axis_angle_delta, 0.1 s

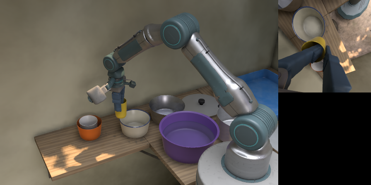R 350 541 993, 5 -2 -100, -98 17 -5, 6. Base. Camera -962 225 1906, 84 14 -52, 16 -99 0

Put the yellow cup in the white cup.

position: 0.2 2.7 -0.4; rotation: 0.07 0.00 1.00 9.5; gripper: 0.0
base: 0.0 0.0 0.0
